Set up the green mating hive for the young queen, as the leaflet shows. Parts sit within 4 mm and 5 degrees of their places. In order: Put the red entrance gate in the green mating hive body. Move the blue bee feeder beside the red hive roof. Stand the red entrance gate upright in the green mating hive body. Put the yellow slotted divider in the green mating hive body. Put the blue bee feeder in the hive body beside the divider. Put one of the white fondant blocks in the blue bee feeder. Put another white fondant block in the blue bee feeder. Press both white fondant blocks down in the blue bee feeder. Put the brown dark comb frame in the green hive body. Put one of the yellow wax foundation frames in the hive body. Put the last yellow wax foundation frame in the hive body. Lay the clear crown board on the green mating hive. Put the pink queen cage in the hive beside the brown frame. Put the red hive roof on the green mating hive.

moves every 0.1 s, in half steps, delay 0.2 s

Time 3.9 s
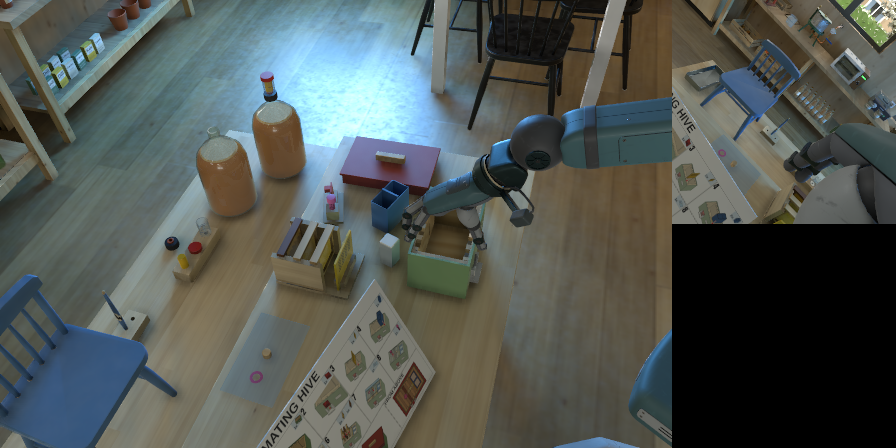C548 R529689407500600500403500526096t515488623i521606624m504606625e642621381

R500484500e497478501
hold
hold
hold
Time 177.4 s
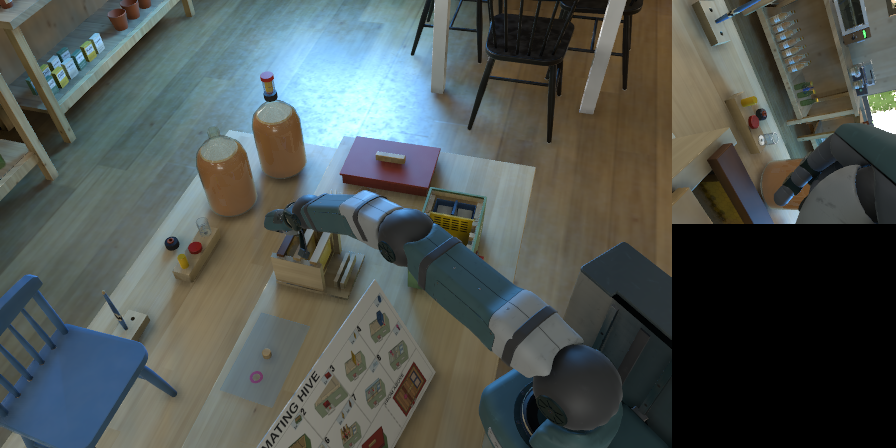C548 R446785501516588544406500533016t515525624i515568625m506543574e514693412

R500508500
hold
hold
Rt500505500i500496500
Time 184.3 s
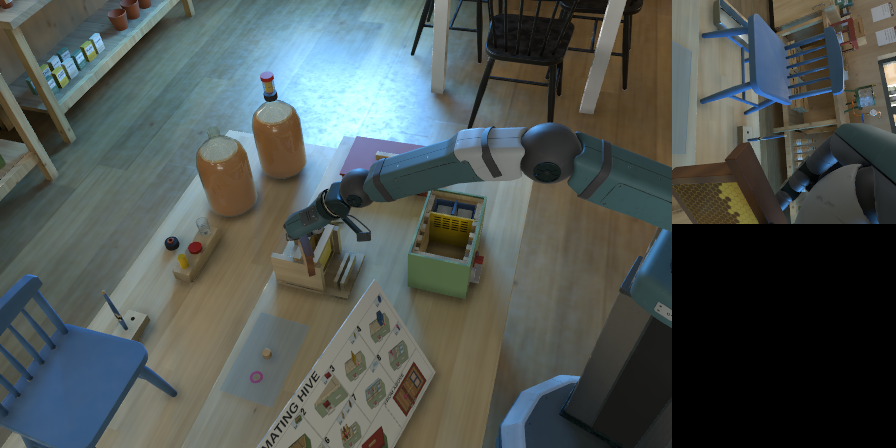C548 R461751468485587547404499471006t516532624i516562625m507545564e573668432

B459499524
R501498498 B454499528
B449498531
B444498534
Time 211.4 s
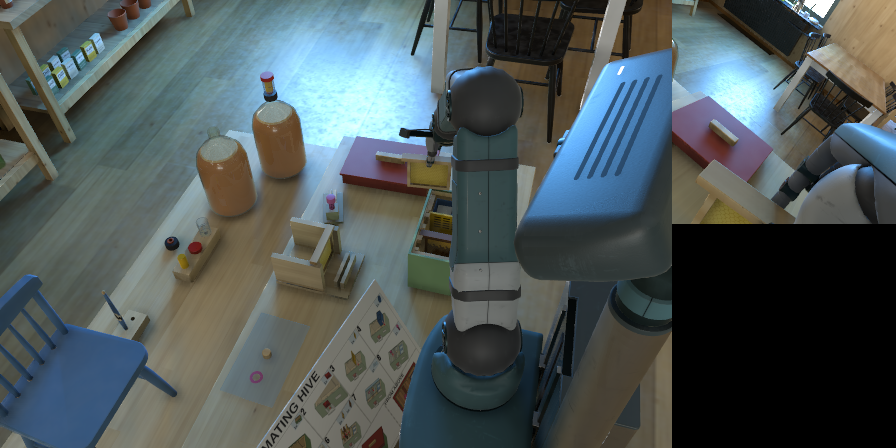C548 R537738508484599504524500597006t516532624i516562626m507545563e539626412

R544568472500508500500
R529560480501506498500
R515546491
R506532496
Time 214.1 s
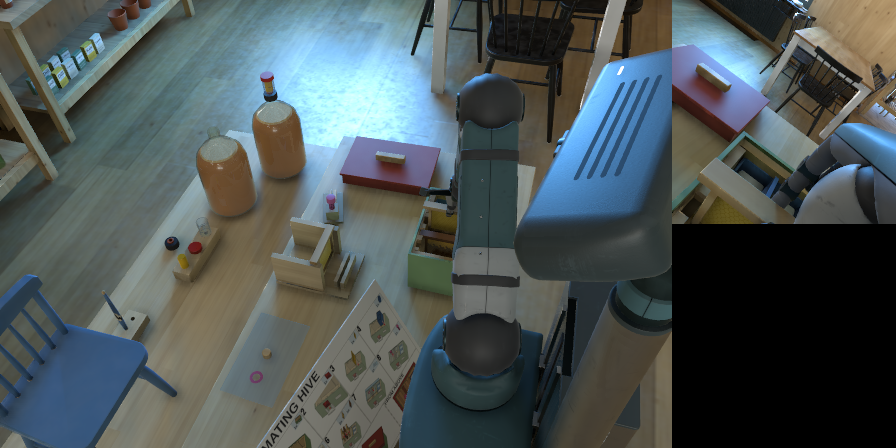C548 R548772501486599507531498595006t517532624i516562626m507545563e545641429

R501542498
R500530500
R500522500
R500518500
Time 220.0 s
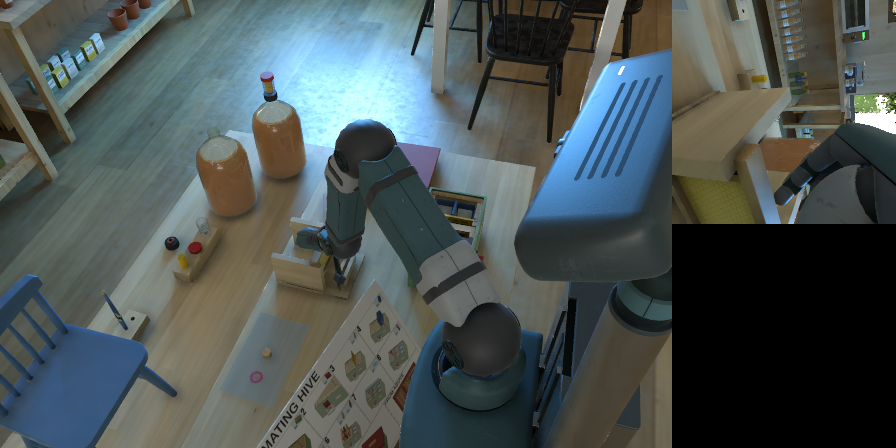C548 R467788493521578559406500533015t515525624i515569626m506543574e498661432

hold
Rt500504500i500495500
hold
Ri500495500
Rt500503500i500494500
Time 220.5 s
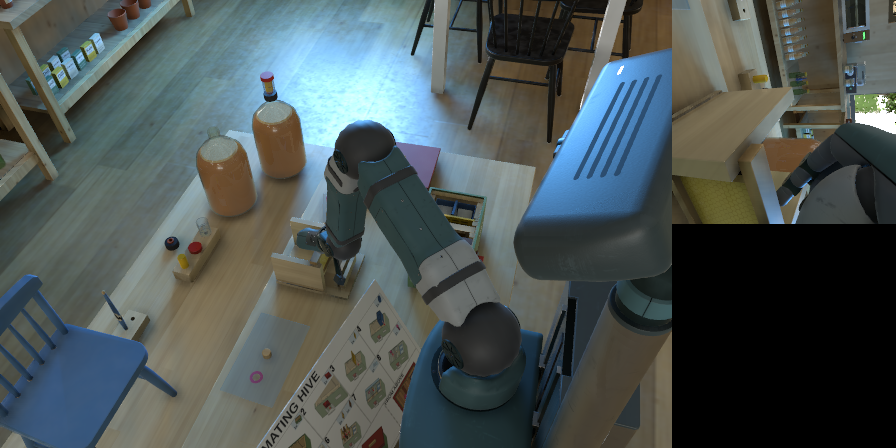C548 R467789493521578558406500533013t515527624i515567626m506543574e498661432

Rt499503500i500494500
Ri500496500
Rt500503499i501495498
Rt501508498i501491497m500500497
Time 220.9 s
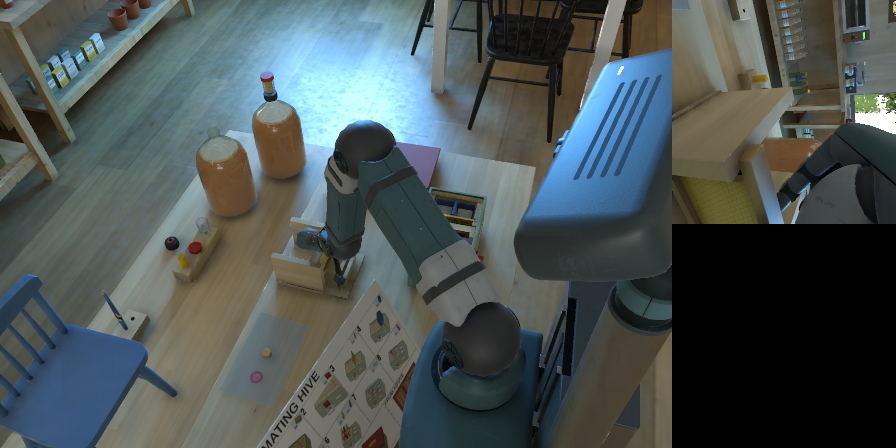C548 R467789493521578559406500533008t515529624i515562626m506544574e498661432

Rt502513496i502487495
Ri502489496m500500497
Rt501514496i502488496m500500497
Rm500500497
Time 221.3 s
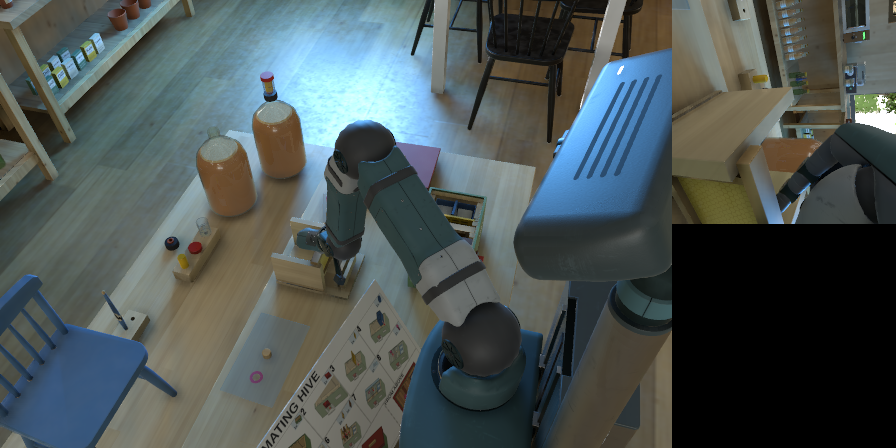C548 R467789493521578558406500533007t515530624i516560625m506544572e498661432

R500494500m500500497
R500486500
R500472500m500500497
R500460500
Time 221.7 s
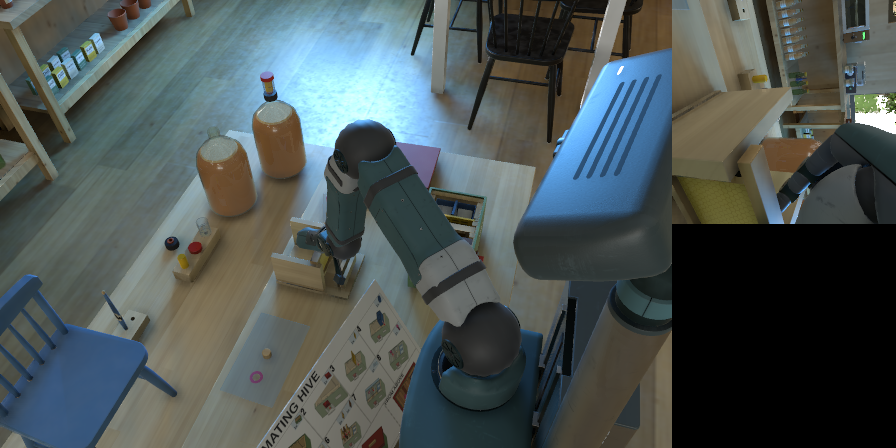C548 R467788493521578559406500533007t515530624i516560625m506544568e498661432

R500440500
R500420500t502513496m500500497
R499404502
R500396504
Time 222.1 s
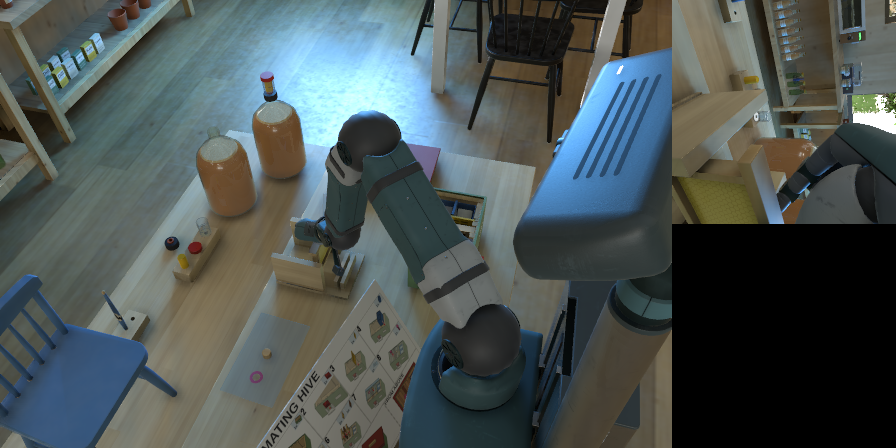C548 R467778493521578559406500533007t515530624i516560625m506544566e500654429

R500394515500502500500
R497398530
R495402544500504500500
R494404552500504500500
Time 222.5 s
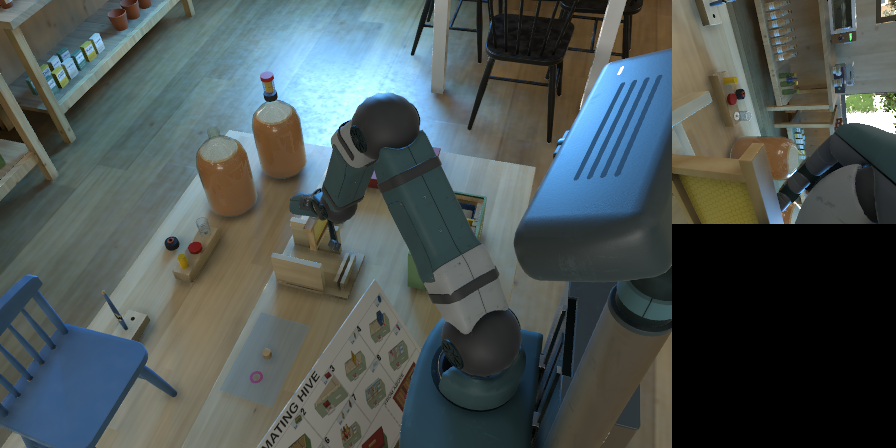C548 R466757495521578559406500534006t516531624i516560625m506544563e506640419

R495406555500504500500
R495406555500504500500
R497406556500504500500
R497408556500504500500
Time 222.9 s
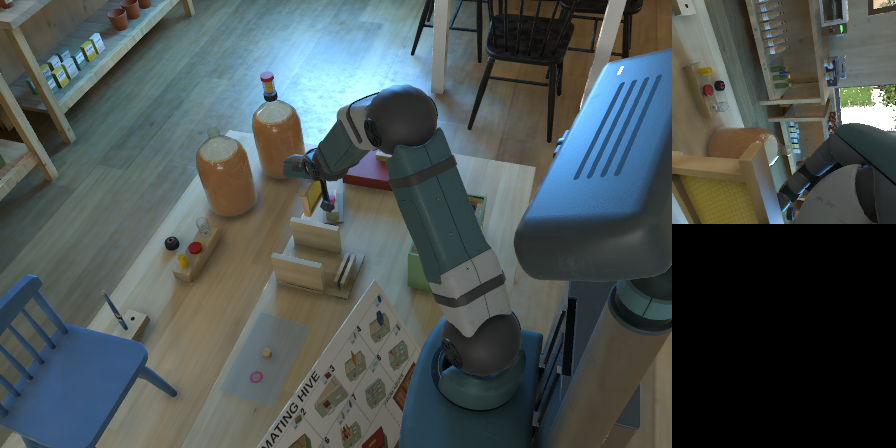C548 R465737505522578558407500536006t516531624i516560625m506544563e512632413

R497408556502504501500
R498406556502504501500
R500426544
R501462522500502500500
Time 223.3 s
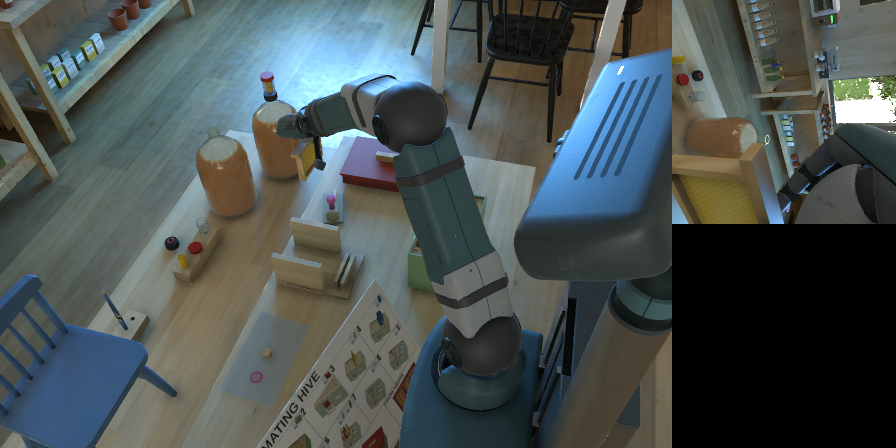C548 R464718517524578557408500539006t516531624i516560625m506544563e514630411

R499492506
hold
hold
hold
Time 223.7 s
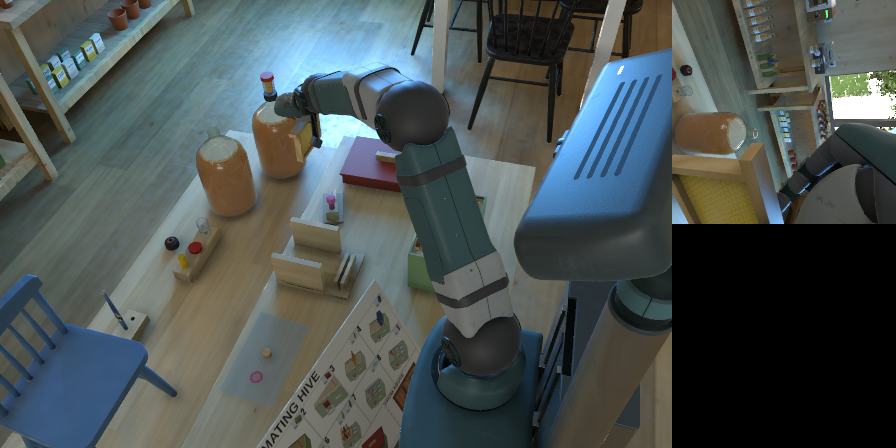C548 R464711521525578557408500540006t516531624i516560625m506544563e515630411

hold
R500502500
hold
hold
hold
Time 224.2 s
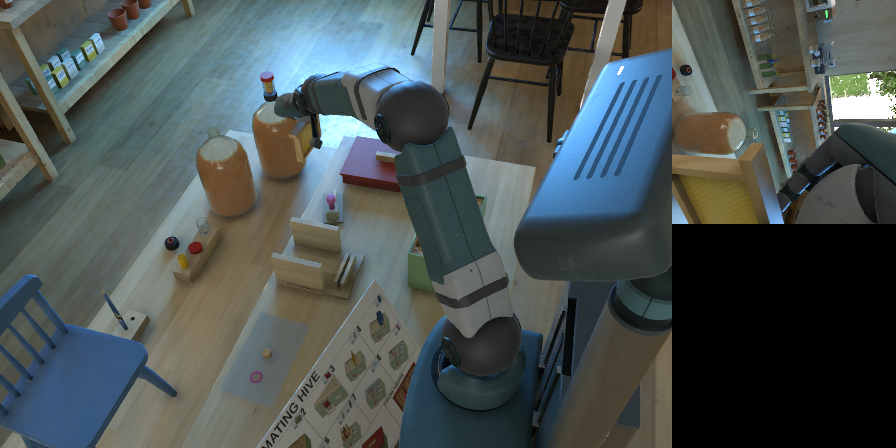C548 R464711521525578557408500540006t516531624i516560625m506544563e515630411

R501500498 B499500502
B498500509
B495500518
B493500529
R499498497 B490500538
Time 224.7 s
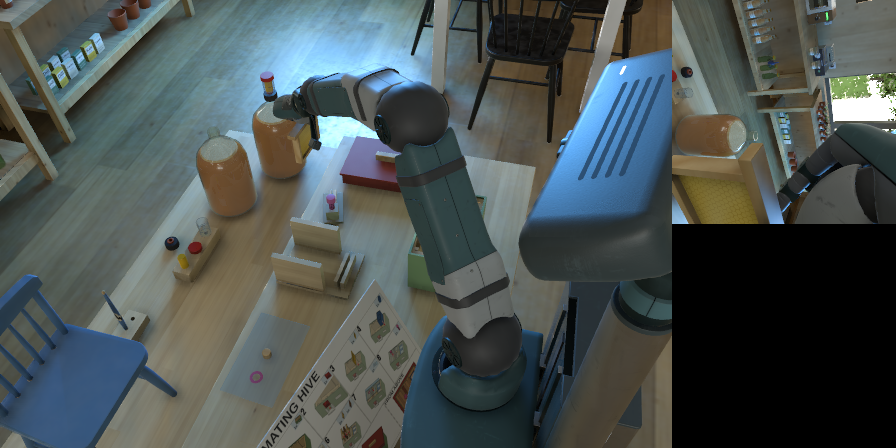C548 R462711520524578557408500539006t516531624i516560625m506544563e515630411

B488499548
R498500499 B485499556
B484499563
B482499568
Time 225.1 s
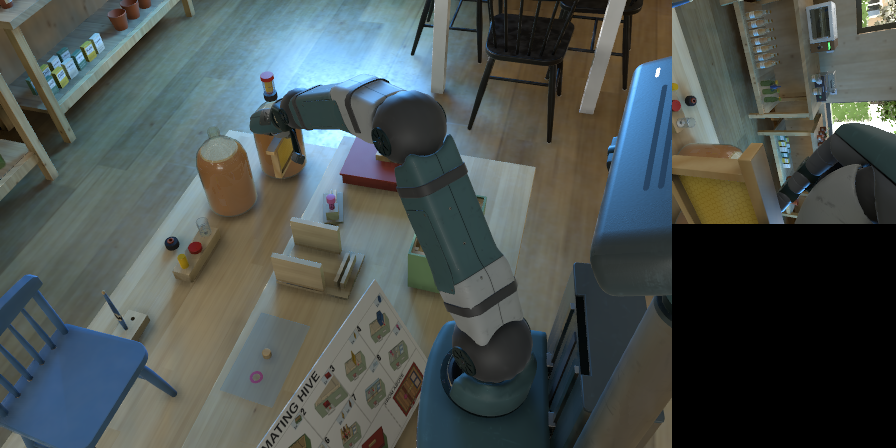C548 R448711507517578560404500527006t516531624i516560625m506544563e514630406

B481499574
R499500497 B479498579
B479498583
B478498585
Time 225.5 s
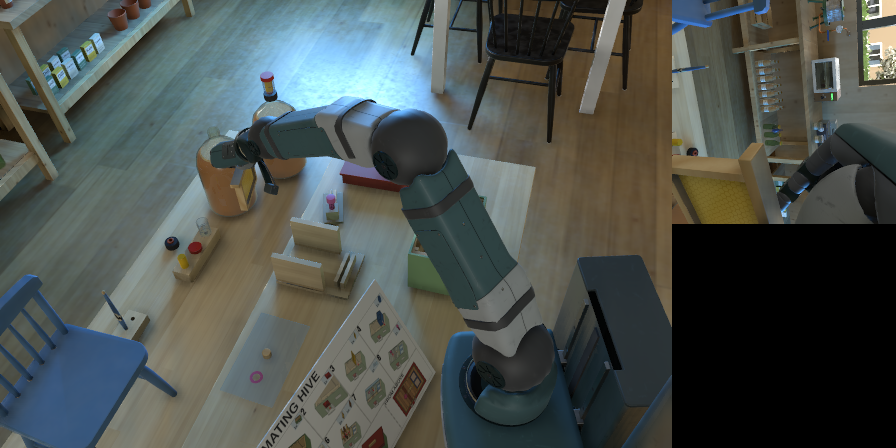C548 R429711481505578562400500508006t516531624i516560625m506544563e513630396

R500498500500500500500 B478498584
B478498584
B478498582
B479498580
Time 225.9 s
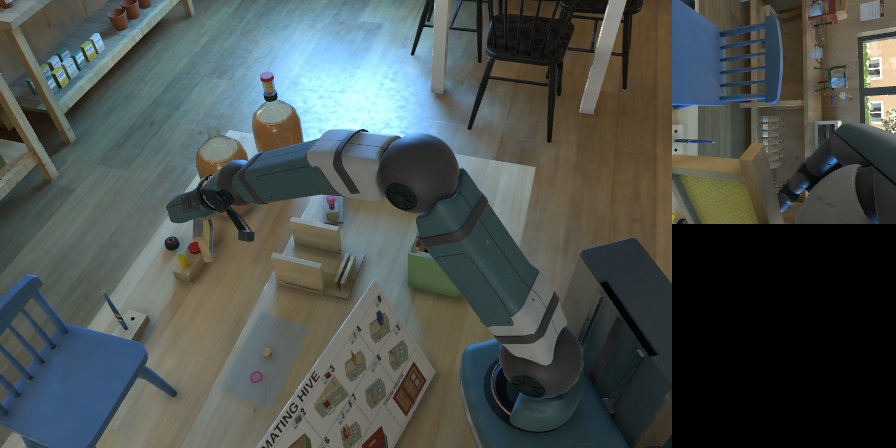C548 R412711445489578561401500483006t516531624i516560625m506544563e515630384

B480498576
B482498571
B483499565
R500500500 B485499559
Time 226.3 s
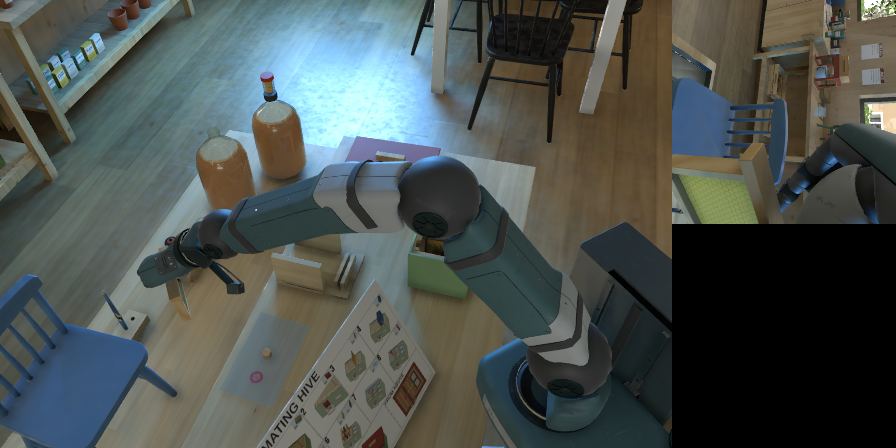C548 R406711410476578557408500461006t516531624i516560625m506544563e519630373

B487499552
R499500502 B489499544
B491499534
B494499524
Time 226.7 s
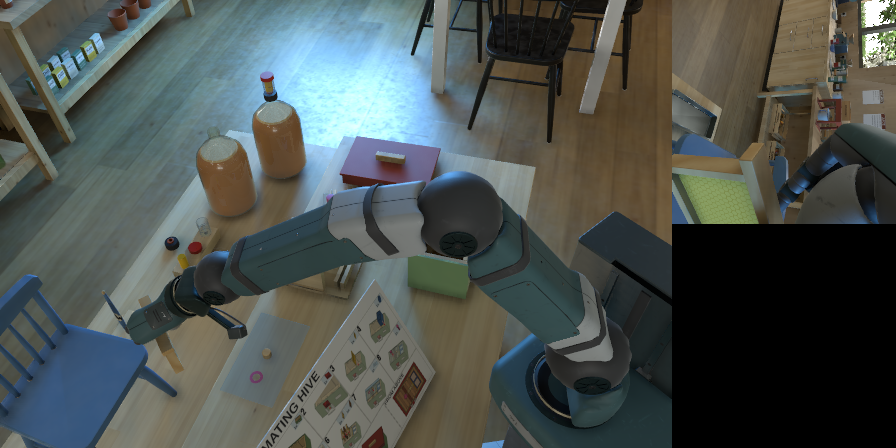C548 R406711384467578552415500447006t516531624i516560625m506544563e524630365

R499500502 B497499514
R499500502
hold
hold
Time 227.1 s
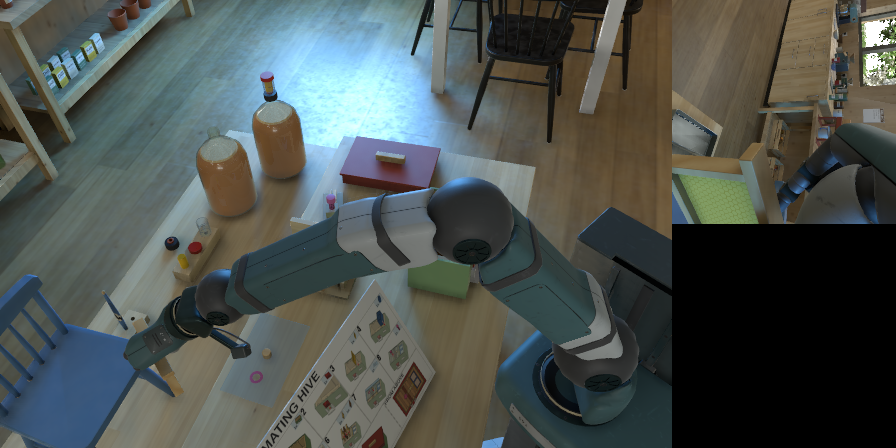C548 R407711375464578550419500442006t516531624i516560625m506544563e527630363

hold
B499500500
B497500501
B492500503
B487500505
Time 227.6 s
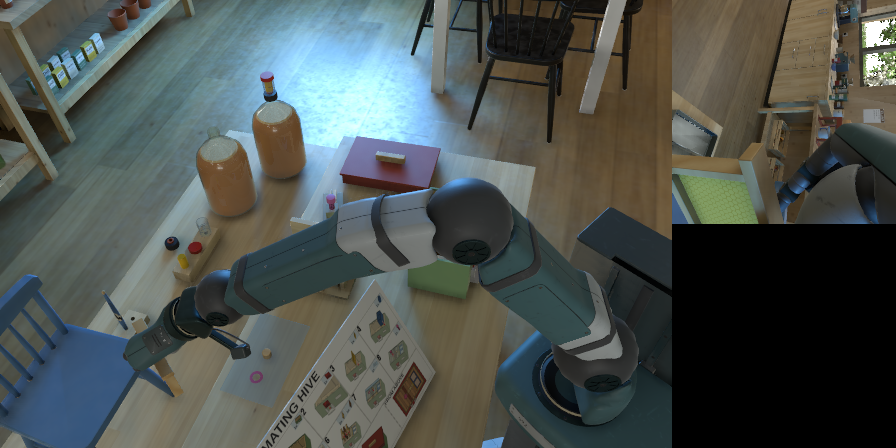C548 R407711375464578550419500442006t516531624i516560625m506544563e527630363

B482500505
B477500505
B473500507
B468500509
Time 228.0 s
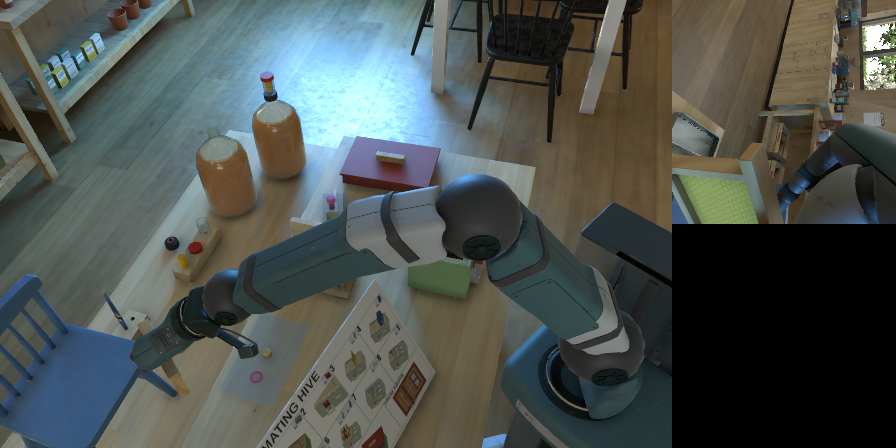C548 R410711375463578550420500440006t516531624i516560625m506544563e531630365

B464500511
B459500513
B455500516
B451500518
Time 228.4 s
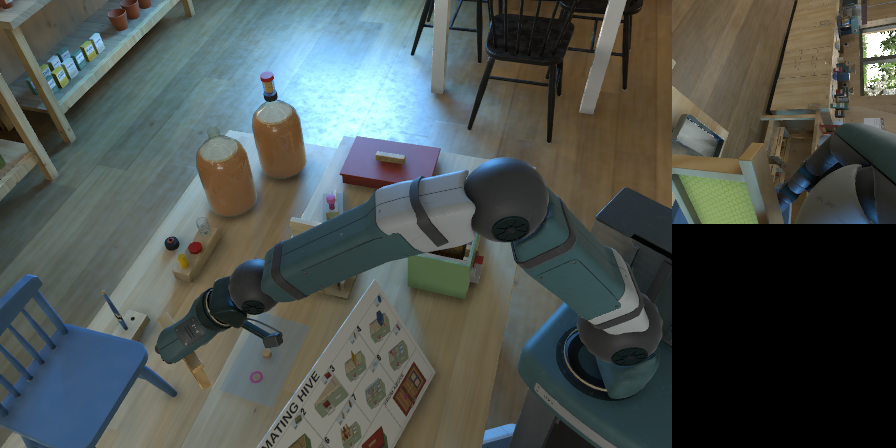C548 R419711378461578549422500438006t516531624i516560625m506544563e540630372

B447499520
B444499521
B440499522
B437499523
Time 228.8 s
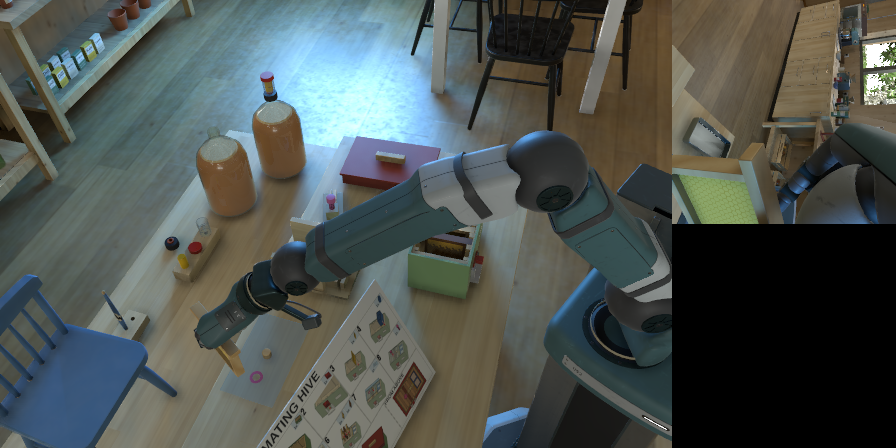C548 R434711383459578547425500434006t516531624i516560625m506544563e555630383

R500500500 B434499525
B432498526
B430498527
B427498528
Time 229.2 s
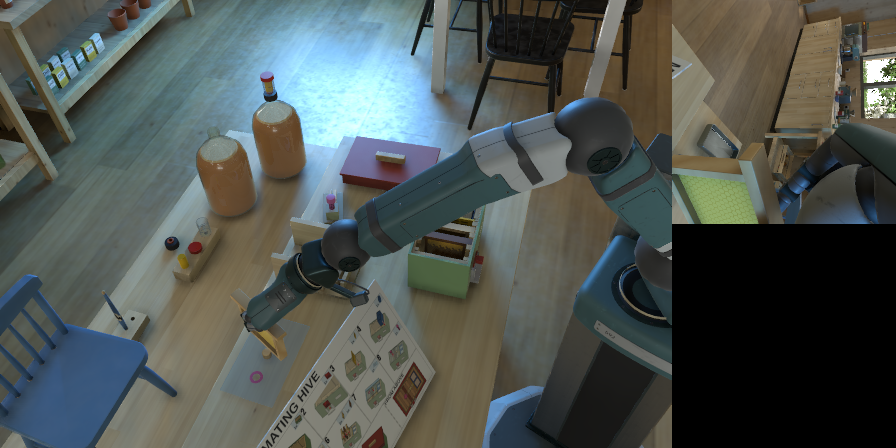C548 R452711391456578544429500429006t516531624i516560625m506544563e573630398

B425498527
B423498528
B423498528
B422498529
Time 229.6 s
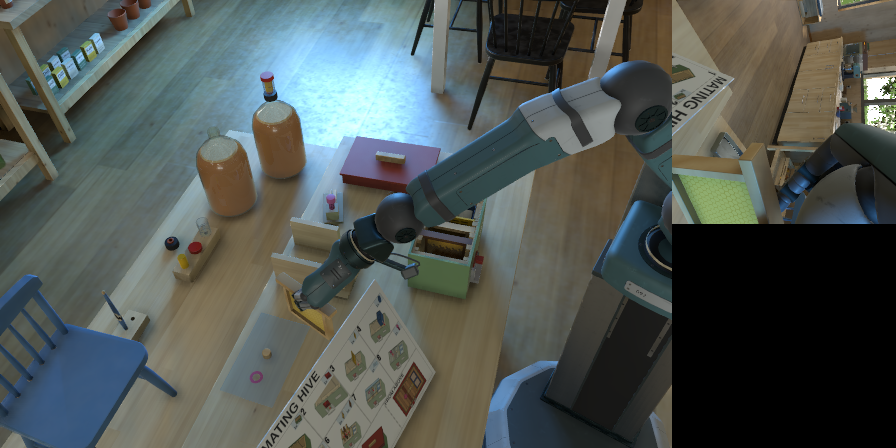C548 R472711400452578540435500424006t516531624i516560625m506544563e592630417

B422498530
B420498530
R502498501 B421498529
B421498529
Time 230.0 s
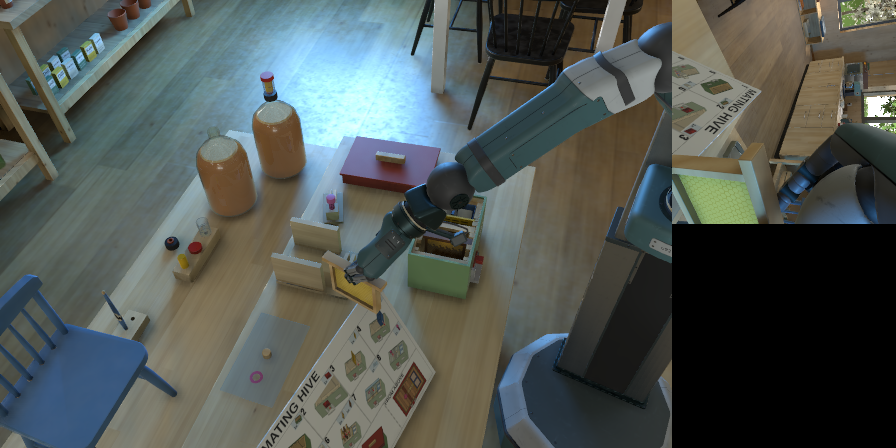C548 R494711412449578536442500419006t516531624i516560625m506544563e611630439

B422498529
B422498529
B423498529
B425498528
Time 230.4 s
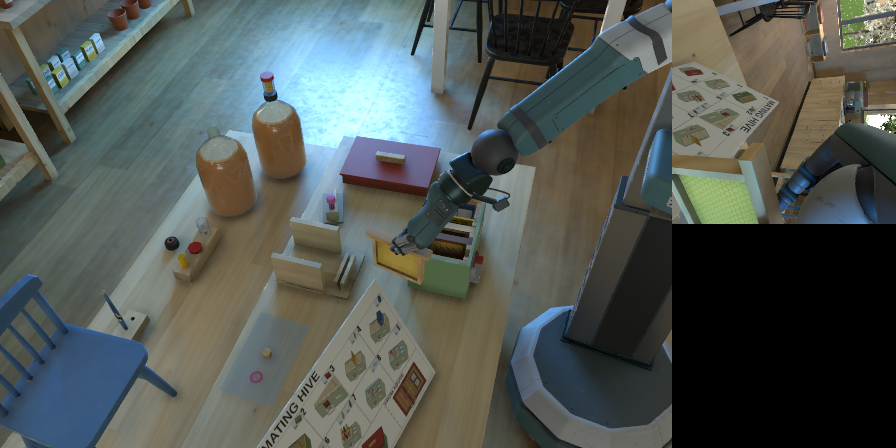C548 R514711427446578531449500414006t516531624i516560625m506544563e629630464

B427498527
B429498526
B431498526
B433498525
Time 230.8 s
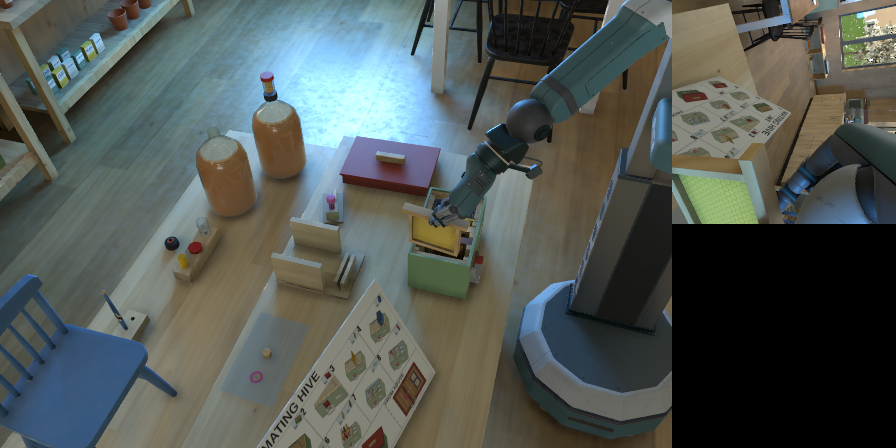C548 R532711442444578527456500410006t516531624i516560625m506544563e644630488

B436498523
B440498521
B443499520
B447499518
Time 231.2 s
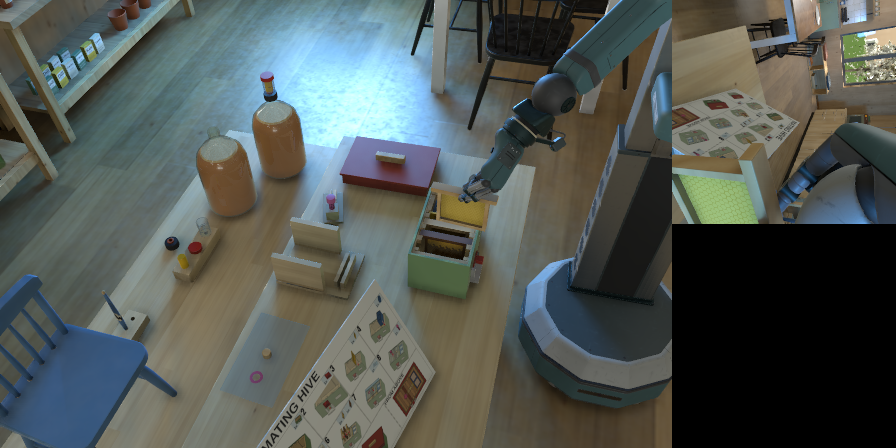C548 R548711457442578523463500407006t516531624i516560625m506544563e656630511

R497500501 B450499518
B454499517
B458499515
B463499513
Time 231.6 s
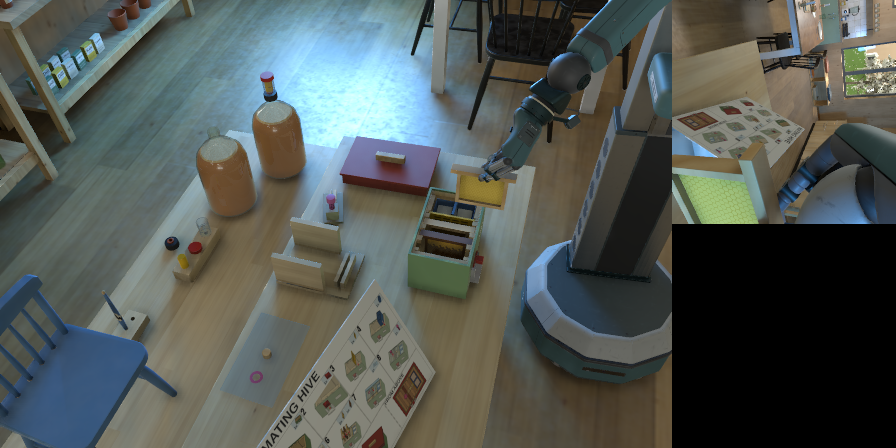C548 R559711470441578519468500405006t516531624i516560625m506544563e663630530

B468499511
R501502498500500500500 B472499509
B476499507
B481500505
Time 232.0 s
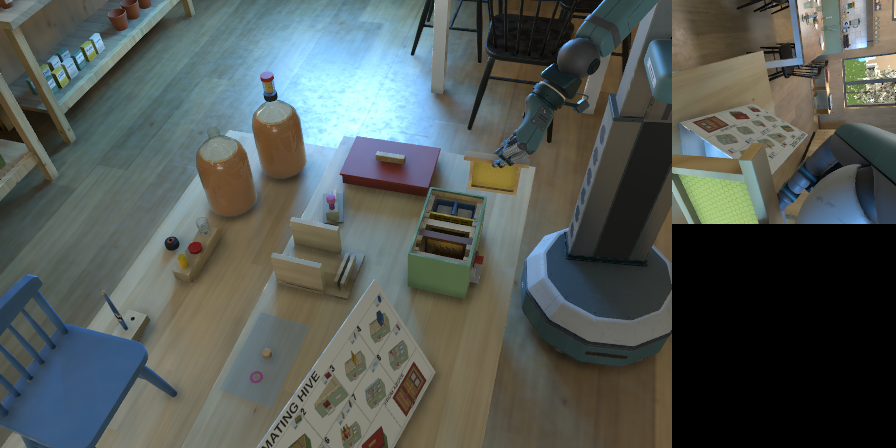C548 R567711479440578517473500404006t516531624i516560625m506544563e668630544

B486500503
B491500503
hold
hold
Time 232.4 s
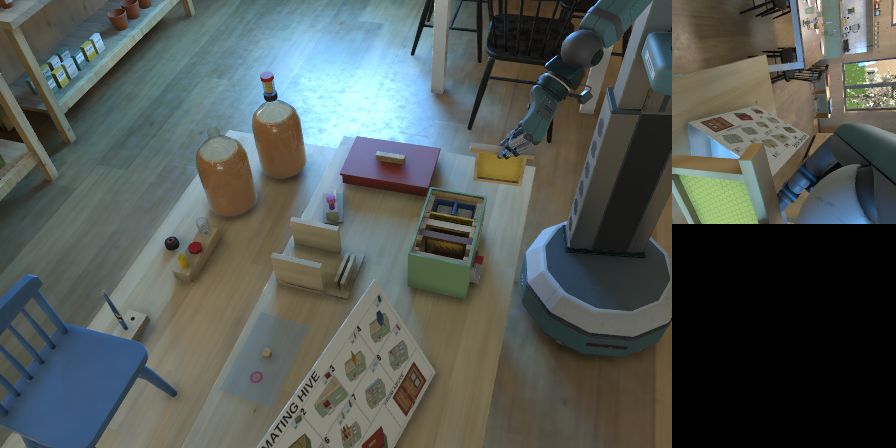C548 R570711485440578516474499403006t516531624i516560625m506544563e671630551

hold
hold
hold
hold
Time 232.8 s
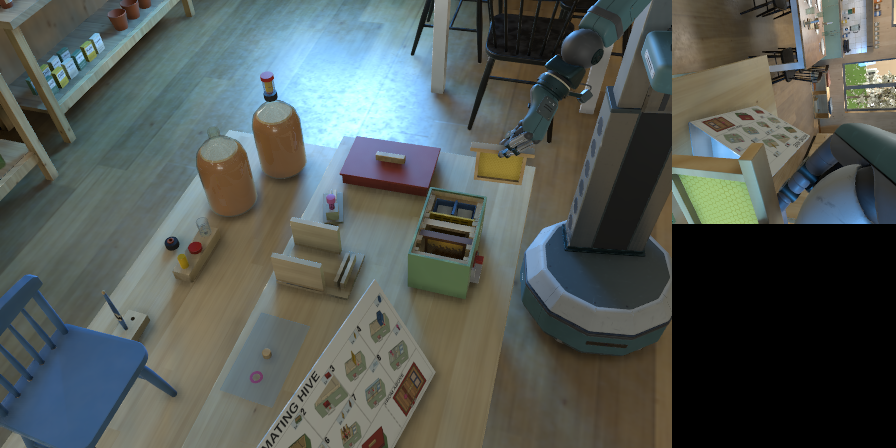C548 R570711485440578516474500403006t516531624i516560625m506544563e671630552

hold
hold
hold
R476536495500502500500
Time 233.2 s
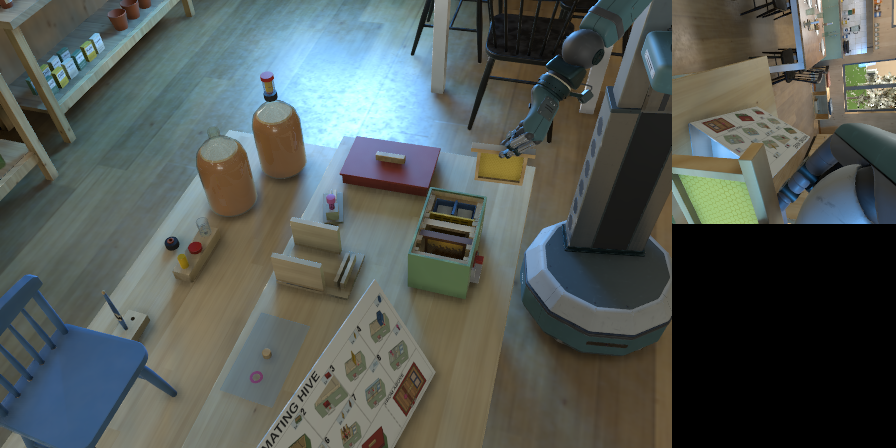C548 R570711485440578516475500403006t516531624i516560625m506544563e671630552

R449572492500504500500
R434592490500504500500
R434592490499504502500
R437588493499504502500
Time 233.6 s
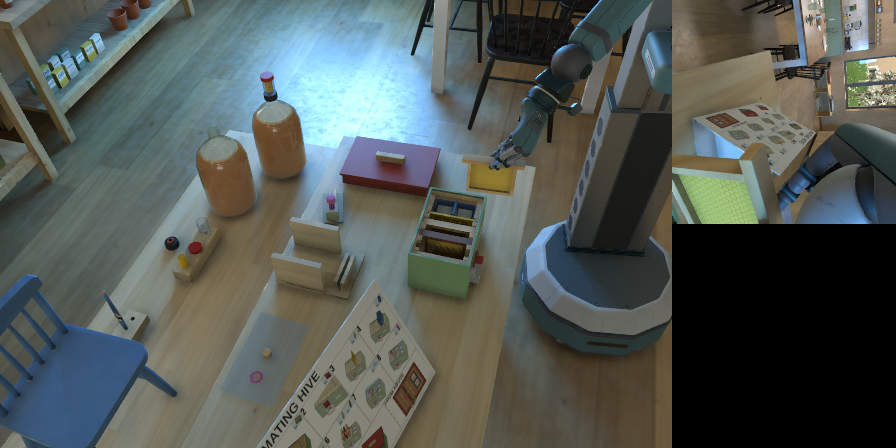C548 R564721484440578517473500404006t516531624i516560625m506544563e666634549

R437588493499504502500
R437590493499504502500
R439590494499504502500
R453580496
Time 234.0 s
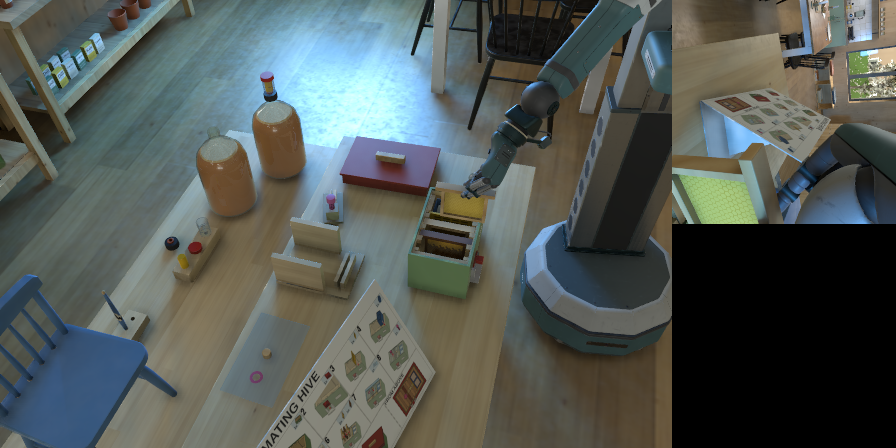C548 R551739482441578519470500405006t516531624i516560625m506544563e653650543

R472568498499502502500
R487550499
R496534500
R500516500
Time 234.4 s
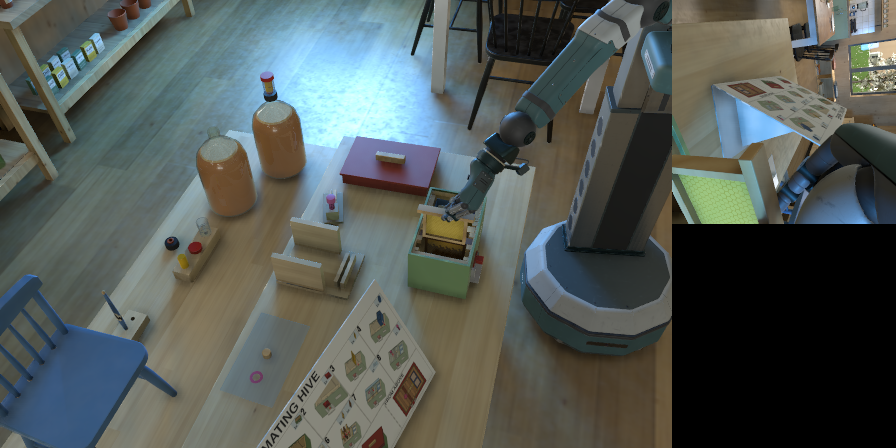C548 R542755482441578520468500405006t516531624i516560625m506544563e645666540

hold
hold
hold
hold
hold
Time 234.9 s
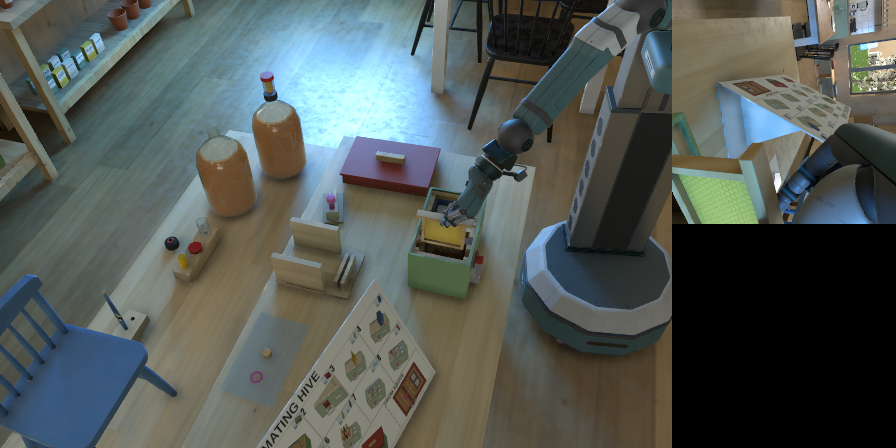C548 R542758482440578519468499405006t516531624i516560625m506544563e644669539

R500498500
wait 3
R501504498501500498500
R499510497503498499500
R499514497
R500514500
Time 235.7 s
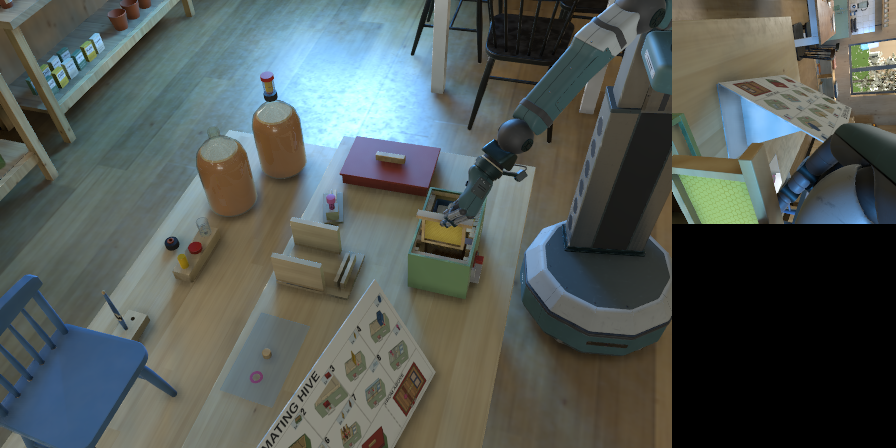C548 R542759481441578520468500405006t516531624i516560625m506544563e644669539

R502512501
R502514501
R500522500
R500530500
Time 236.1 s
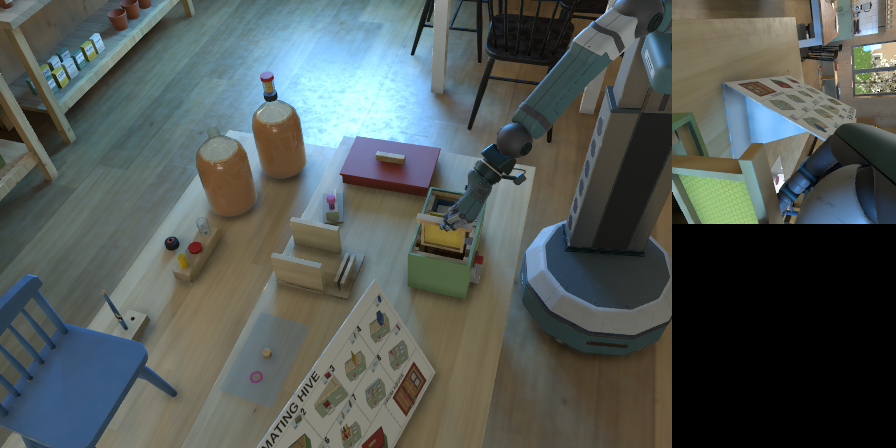C548 R542761481441578520469501405006t516531624i516560625m506544563e643671539

R500540500
R500548500
R500554500
R500552500
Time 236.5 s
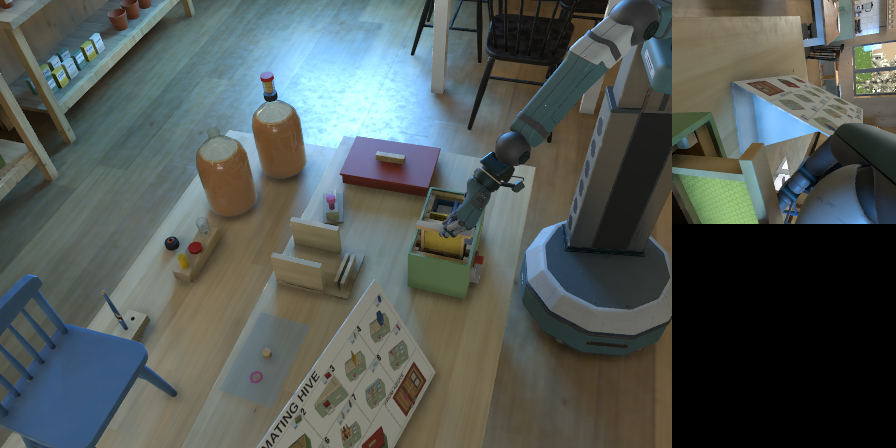C548 R542768481441578520469501405006t516531624i516560625m506544563e642675538

R502544501
R502538501
R500526500
R500520500
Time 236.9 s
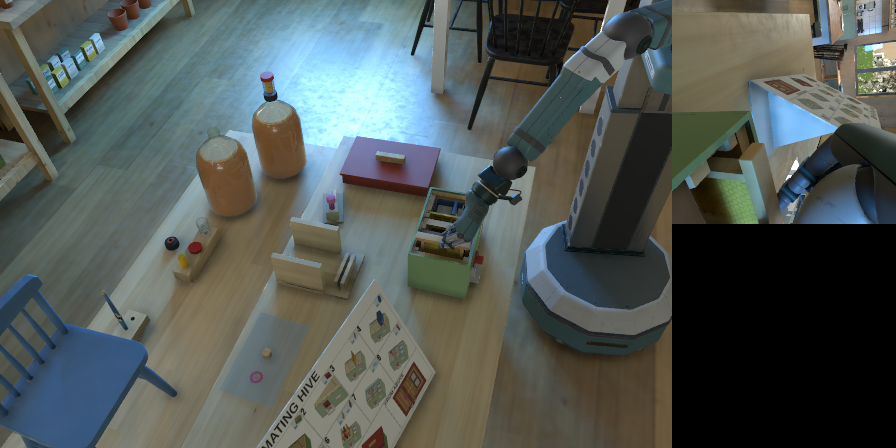C548 R542778481441578520469501405006t516531624i516560625m506544563e641683537

R500516500
R502516501
hold
hold
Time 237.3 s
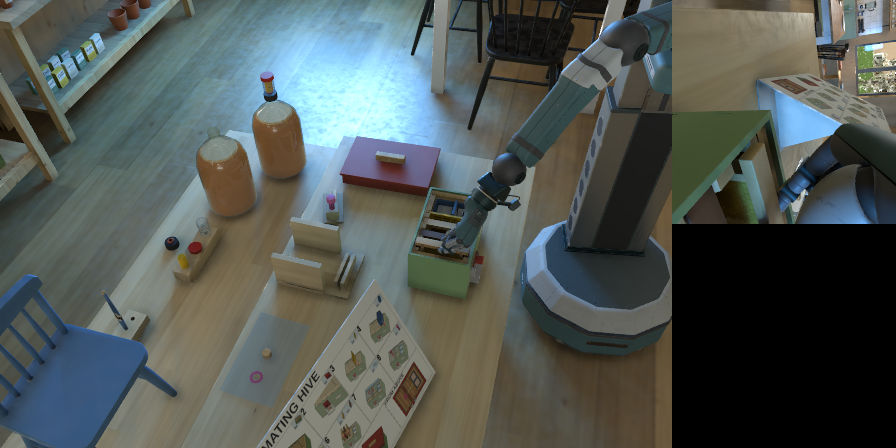C548 R542783481441578520469501405006t516531624i516560625m506544563e640687537

hold
R500500500t500507498i501494498
Rt501500500i500499500
Rt500498500i500502500
Rt500496500i500503500
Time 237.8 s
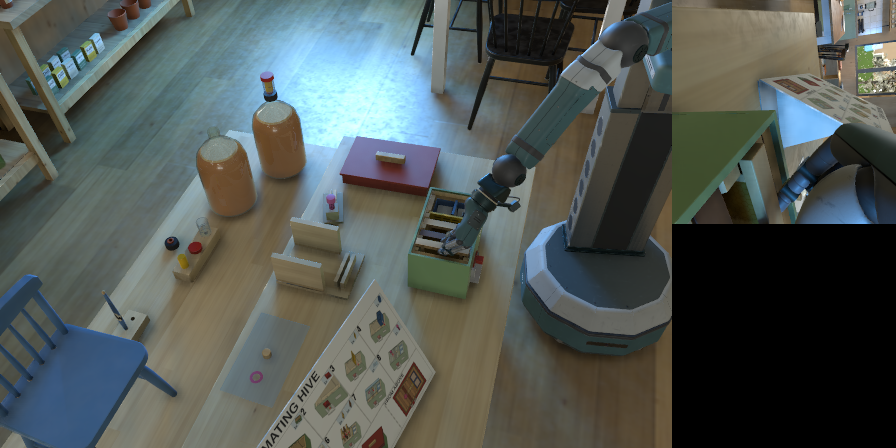C548 R542784481441578520469501405007t516531624i516561625m506544563e640688537

hold
hold
Rt500501500i500502500
hold
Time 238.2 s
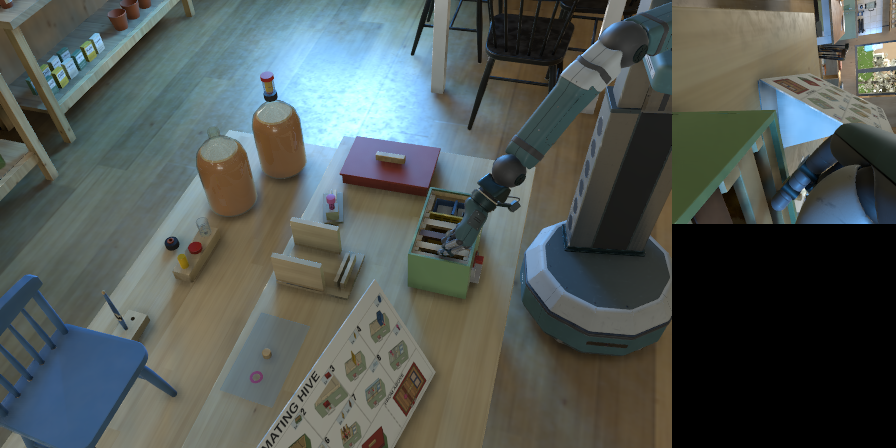C548 R542784482441578520469501405012t516527624i516563625m506544563e640688537

R500496500i499502500
R501488498
R501478498i500503500m500500502
R500468500i500502500m500498504
R499454502t499499500m500499507
